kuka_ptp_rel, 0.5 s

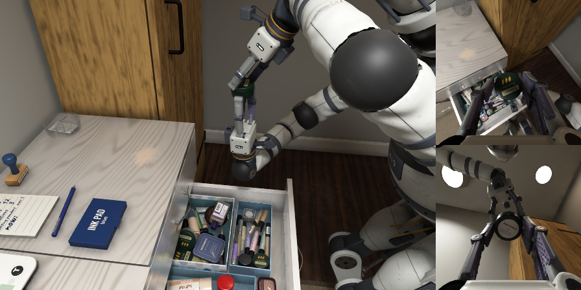R joints 67 17 110 74 47 -97 -64, 436 -80 428, 7 3 100, -19 -98 4, 54. L joints 154 13 86 97 102 69 59, 437 -77 480, 44 -31 -84, -50 -87 6, 54. Torso joints 356. Camera 409 630 812, 10 -80 -60, -99 -12 1

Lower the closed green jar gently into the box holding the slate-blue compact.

R: PTP_REL {A1 5.85, A2 1.05, A3 -9.78, A4 -0.28, A5 7.11, A6 -5.09, A7 51.72}
R: GRIP(41.7)
L: GRIP(44.0)
